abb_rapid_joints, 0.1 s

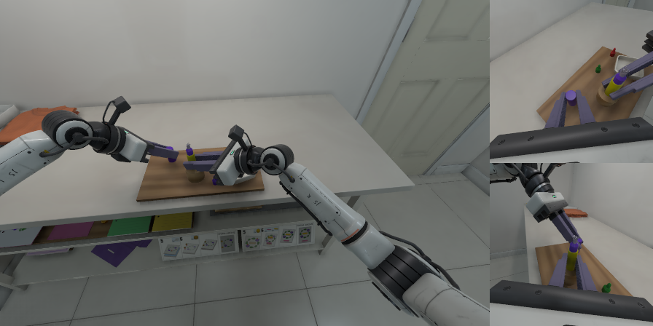R joints 40 7 -46 84 -117 46 -30, 550 166 74, 33 87 -38, 94 -35 -1, 21. L joints 48 57 -47 101 -111 55 0, 600 245 65, 58 -38 -72, -55 -83 0, 24. Torso joints 279. Camera 151 2 471, 71 2 -70, 3 -100 0
T_ROB_R: MoveAbsJ [40.2,6.8,-45.8,84.2,-116.9,45.5,-30.1], vmax, fine, tool0;
T_ROB_R: g_MoveTo 20.7;
T_ROB_L: MoveAbsJ [47.6,56.8,-46.9,100.8,-110.8,55.5,0.2], vmax, fine, tool0;
T_ROB_L: g_MoveTo 23.6;
Set_torso [279.1];

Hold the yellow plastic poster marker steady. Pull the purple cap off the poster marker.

T_ROB_R: MoveAbsJ [40.2,6.7,-45.9,84.1,-116.9,45.6,-30.0], vmax, fine, tool0;
T_ROB_R: g_MoveTo 0.0;
T_ROB_L: MoveAbsJ [46.1,56.4,-47.4,100.0,-111.7,53.7,-0.2], vmax, fine, tool0;
T_ROB_L: g_MoveTo 0.4;
